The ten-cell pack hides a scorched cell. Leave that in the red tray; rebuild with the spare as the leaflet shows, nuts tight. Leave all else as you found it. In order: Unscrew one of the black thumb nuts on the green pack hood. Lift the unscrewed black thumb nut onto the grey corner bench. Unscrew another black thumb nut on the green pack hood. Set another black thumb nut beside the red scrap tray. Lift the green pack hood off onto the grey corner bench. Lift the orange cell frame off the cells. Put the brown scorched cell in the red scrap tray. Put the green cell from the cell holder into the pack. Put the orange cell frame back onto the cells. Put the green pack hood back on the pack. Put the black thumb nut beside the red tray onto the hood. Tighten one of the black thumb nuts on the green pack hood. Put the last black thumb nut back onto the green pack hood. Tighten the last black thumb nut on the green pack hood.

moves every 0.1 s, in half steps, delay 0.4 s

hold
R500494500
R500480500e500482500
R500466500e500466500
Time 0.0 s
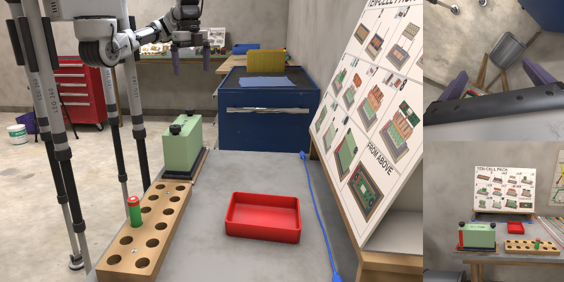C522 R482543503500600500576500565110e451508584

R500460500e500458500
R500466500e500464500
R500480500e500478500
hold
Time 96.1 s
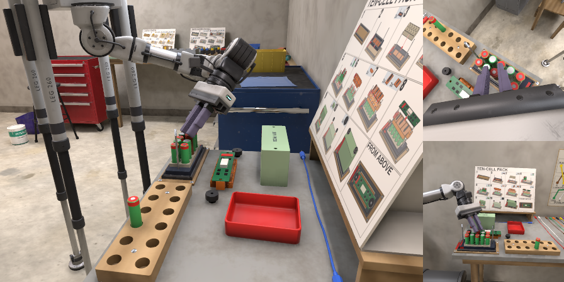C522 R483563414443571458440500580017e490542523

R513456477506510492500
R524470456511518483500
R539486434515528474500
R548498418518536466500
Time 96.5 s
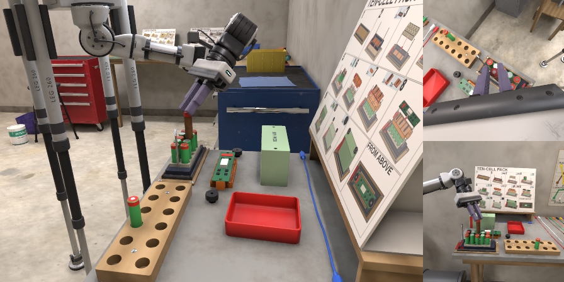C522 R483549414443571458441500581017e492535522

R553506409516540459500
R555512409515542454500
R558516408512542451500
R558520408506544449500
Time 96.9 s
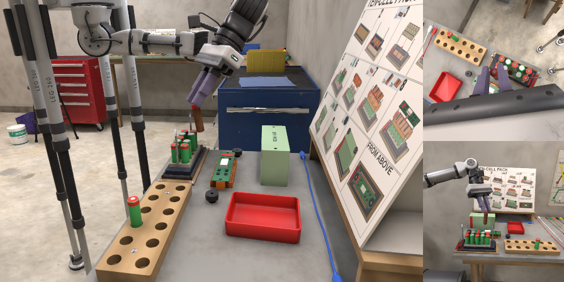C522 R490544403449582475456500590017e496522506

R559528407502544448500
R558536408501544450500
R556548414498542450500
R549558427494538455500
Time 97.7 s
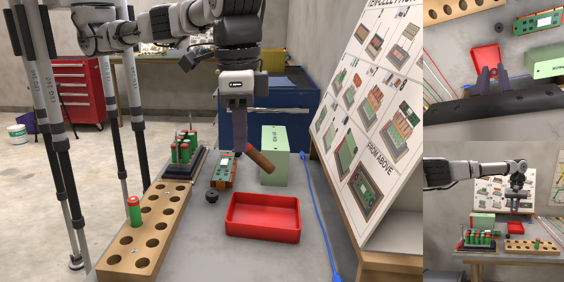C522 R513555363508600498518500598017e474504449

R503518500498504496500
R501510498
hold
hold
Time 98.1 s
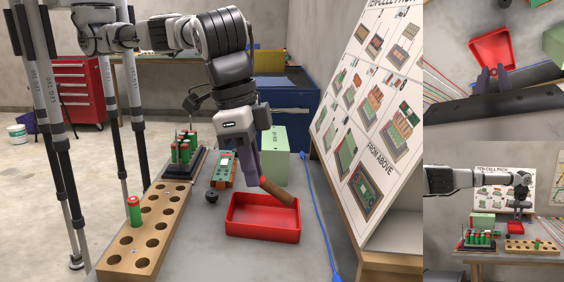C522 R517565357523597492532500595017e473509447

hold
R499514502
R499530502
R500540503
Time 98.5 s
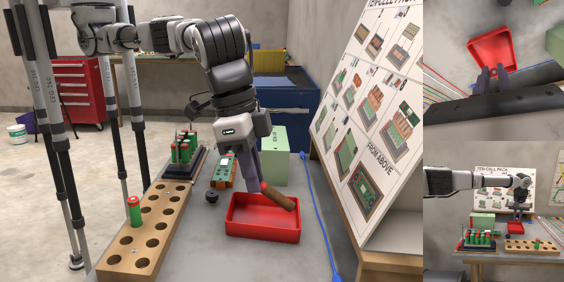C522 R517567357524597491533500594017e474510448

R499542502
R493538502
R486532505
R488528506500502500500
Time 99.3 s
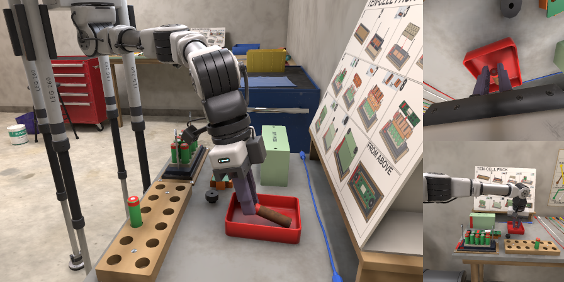C522 R515579358524597491533500594017e475516449

hold
hold
R500500500500500500510
R500500500500500500509
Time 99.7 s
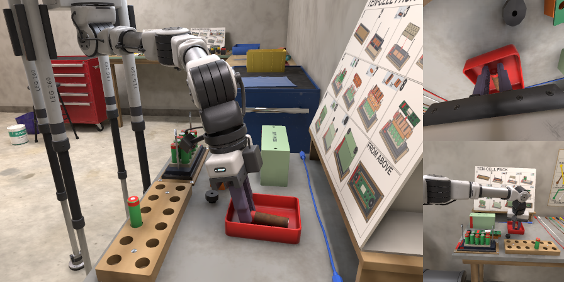C522 R514583358524597491534500594017e476517450

hold
hold
R500498500
R500486500
R500470500
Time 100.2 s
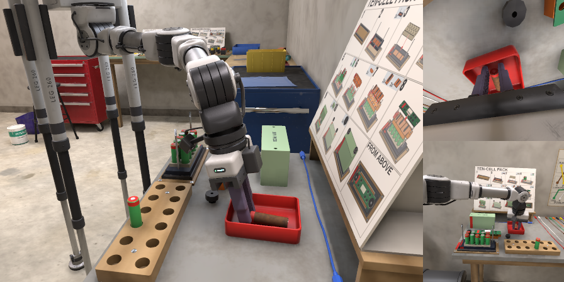C522 R514583358524597491534500594026e476517451

R500456500500498500500
R500450500500496503500
R493448499504490511500
R484448501507482521500
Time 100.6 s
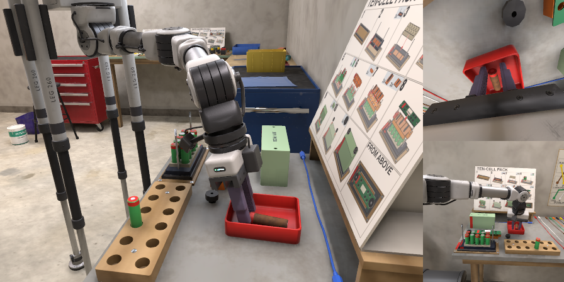C522 R514582358524597491534500594026e476517451

R466452499506474528500
R454456497506468532500
R446458494506468535500
R439470494502466537500
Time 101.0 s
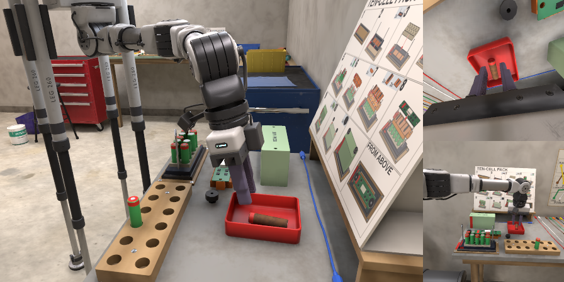C522 R514571359521598493530500595026e475512449

R434480494499466537500
R441484495499466537500e499500502
R440488486496466538500e530508526
R441492485493466535500e570520554
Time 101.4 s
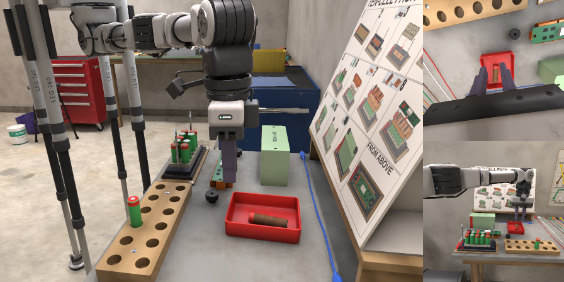C522 R505561358499600500508500600026e462508437

R441490488492466534500
R430494486488464539500
R417496479480458543500
R423504478479460540500
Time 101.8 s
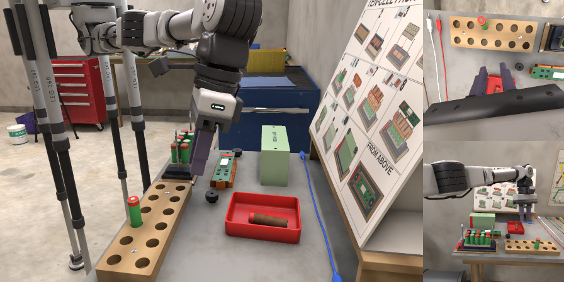C522 R491557356471596495482500598026e461508436

R439512484481468531500
R462520491487480520500
R482524497491490511500
R496518499496496505500
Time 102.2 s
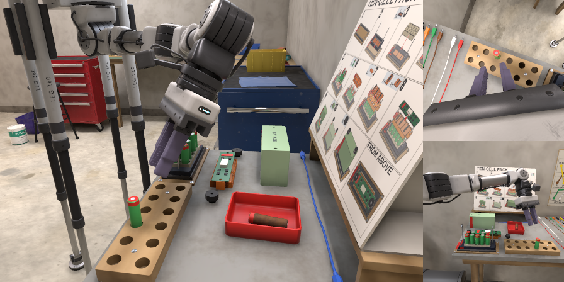C522 R476556352451583475456500590026e477518452

R498514499
hold
R500504500
hold
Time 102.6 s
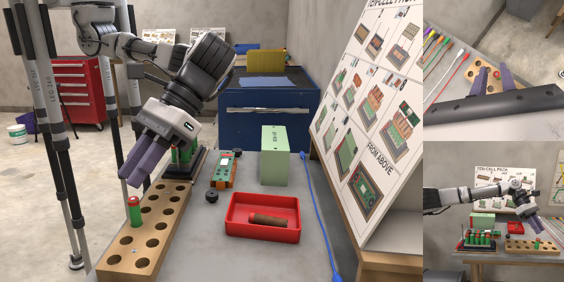C522 R467560350443571459441500581026e482530462

hold
R499510502
R497520500
R499524502
R500522500
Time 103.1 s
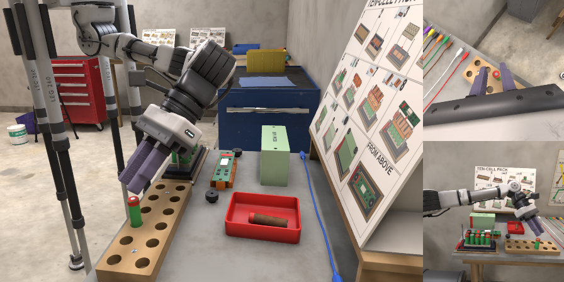C522 R467561350443571458441500581026e482531462

R500516500
R500510500
hold
hold
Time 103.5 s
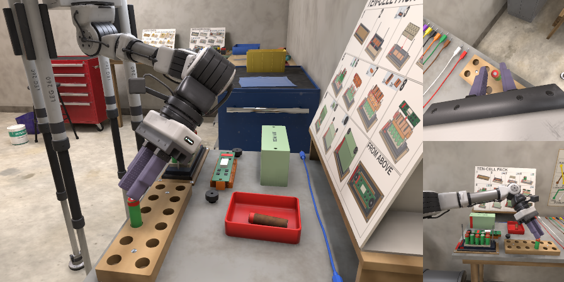C522 R466565350443571458441500581026e482533463

hold
R500500500500500500487
hold
hold
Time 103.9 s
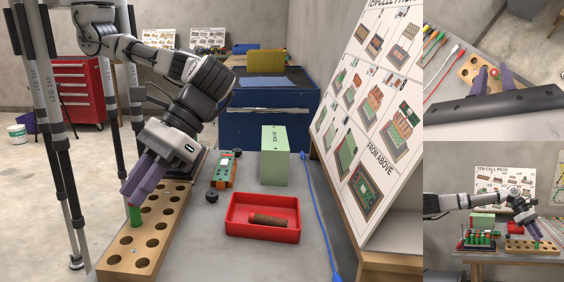C522 R466567350443571458441500581026e482534463

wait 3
R500492500
R500478500
R502458501
R502438504
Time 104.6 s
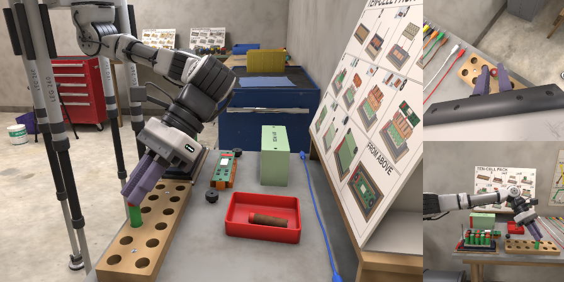C522 R466567350443571458441500581017e482534463

R505422516
R509414535
R514420557
R518436575
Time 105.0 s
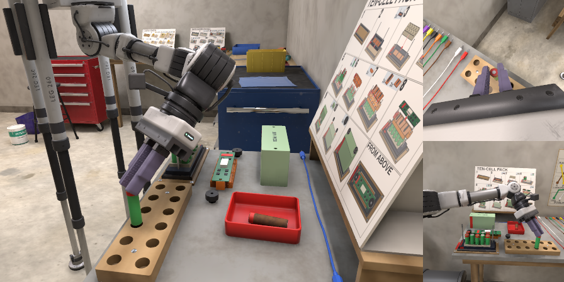C522 R466561350443571458441500581017e482531463

R522452586
R523464591
R524476597
R524486600
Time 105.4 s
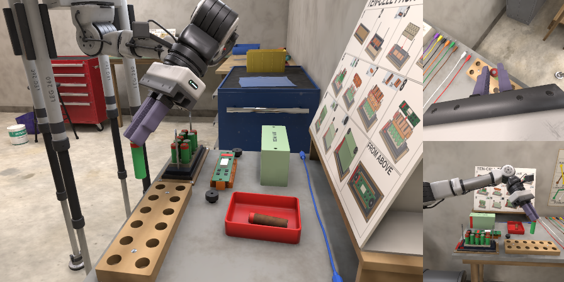C522 R469544359444571458441500580017e487524469

R526492601
R527496599
R525504598
R525516598
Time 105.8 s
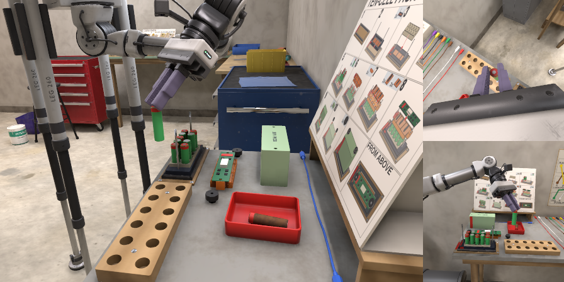C522 R474537379444571458441501580017e493524486

R523530588
R517544569
R510546543
R505538519
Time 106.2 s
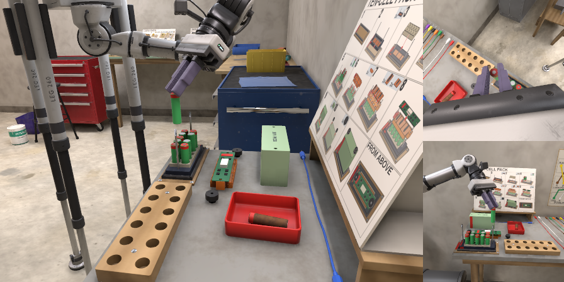C522 R480536401443571458441500580017e495528505

R501526506
R502516501
R500508500
hold
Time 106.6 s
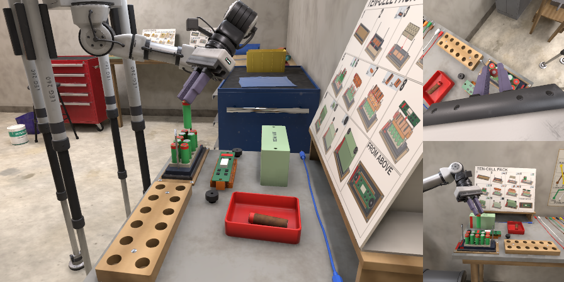C522 R483545414443571458441500581017e492535519

R500500500
hold
hold
R500508500
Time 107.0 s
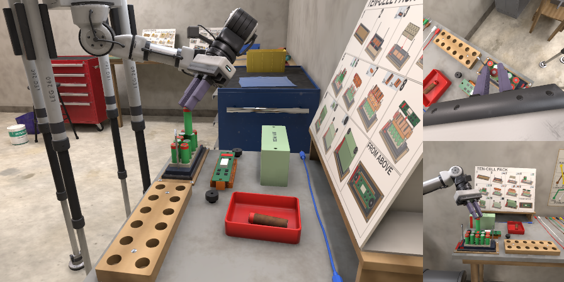C522 R483548414443571458441500581017e492537520

R500518500
R500530500
R502540501e495514509
R500542500
R500538500
R500530500
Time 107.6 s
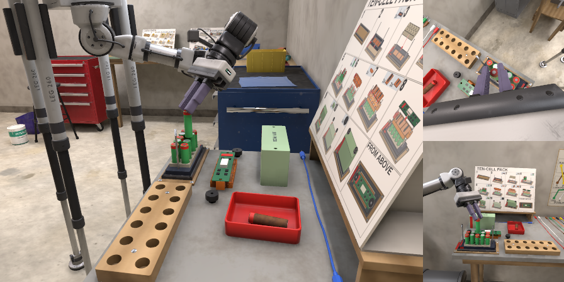C522 R483551414443571458441500581017e491539520

R502522501
R502518501
R500518500
R500520500
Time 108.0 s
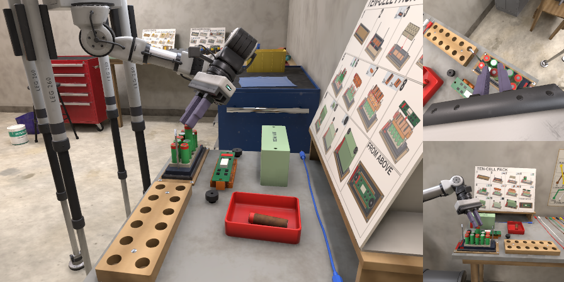C522 R483559414443571458441500581017e490542522

R500518500
R500514500
R500510500
hold
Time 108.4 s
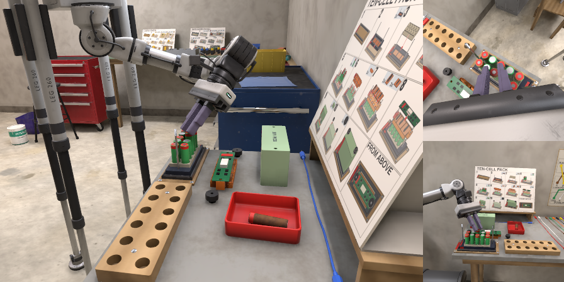C522 R483564414443571458441500581017e489544522

hold
R500500500500500500510
R500500500500500500505
hold
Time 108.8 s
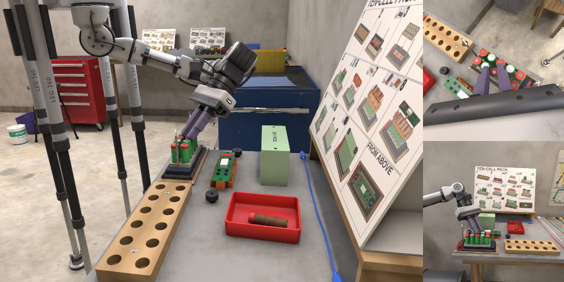C522 R483566414443571458441500581017e489546522

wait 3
R500498500
R500484500
R500466500
R500450500
R500440500
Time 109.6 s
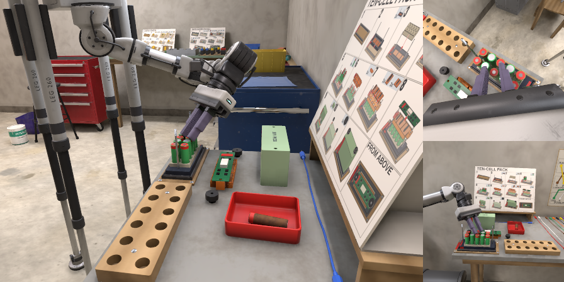C522 R483566414443571458441500581022e489546522

R501446498501498498500
R505460496504494495500
R522474484513482487500
R544486469522470479500
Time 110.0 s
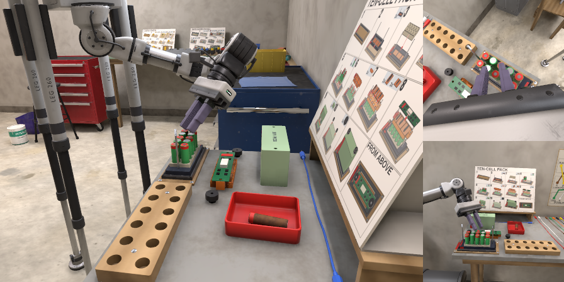C522 R483560414443571458441500581022e490543522

R564508456533454470500
R576530450545442464500
R570550458553438465500
R556566473553440470500
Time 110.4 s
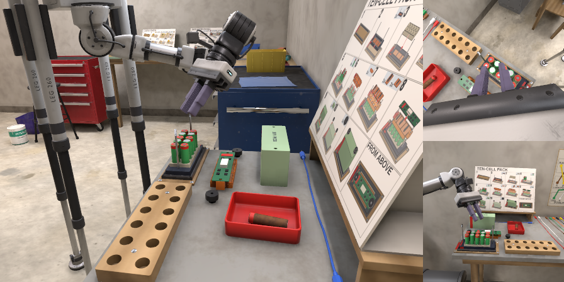C522 R486551413449575458436499577022e493535521

R537568488546450480500
R520558497534464488500
R508542503521478493500
R502526504514486495500
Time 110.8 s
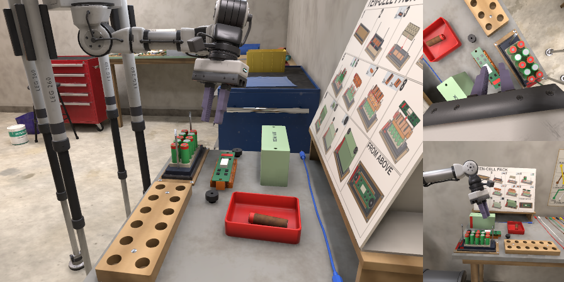C522 R500556403484595473411498546022e496516508

R500516503
R498510499503496500500
hold
hold
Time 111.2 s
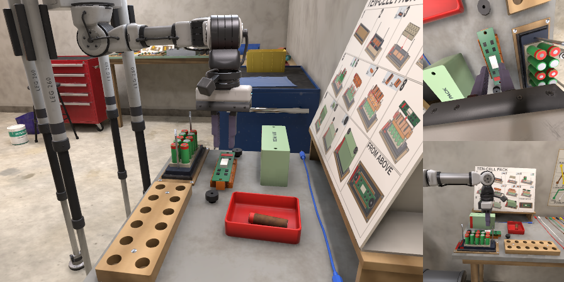C522 R505568402499600496402500519022e495511494

hold
R502500501500500500540
R502500501500500500540
R500500500500500500540
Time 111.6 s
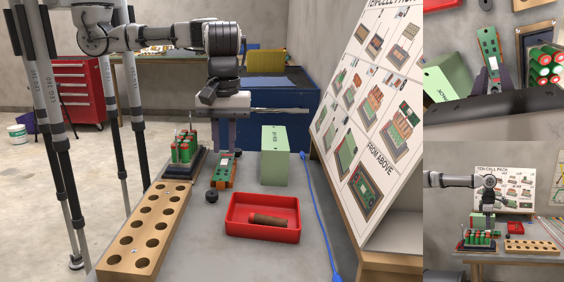C522 R505571402500600500401500515022e495511492

R500500500500500500540
R500500500500500500530
hold
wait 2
R500508500
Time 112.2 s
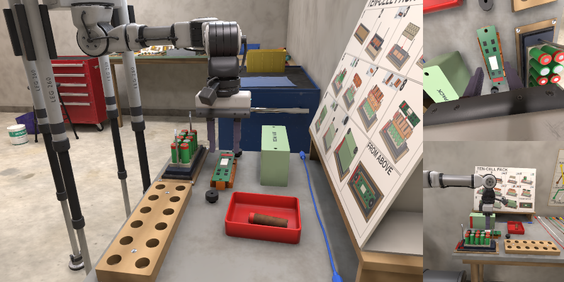C522 R505571402500600500401500515049e495511492

R500522500
R497538500
R497548500
R500548500
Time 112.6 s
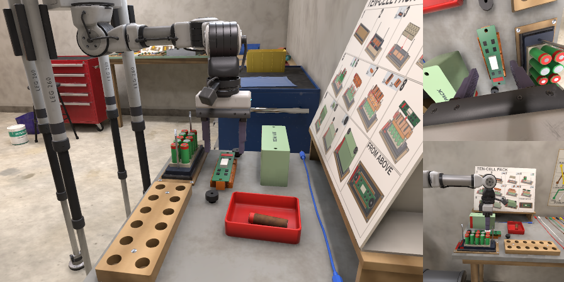C522 R505571402500600500401500515065e495511492

R500540500
R500526500
R500516500
R502508501
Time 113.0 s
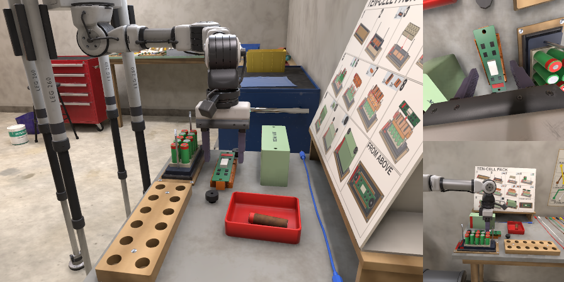C522 R505578402500600500401500515065e495515492

hold
R500500500
hold
hold
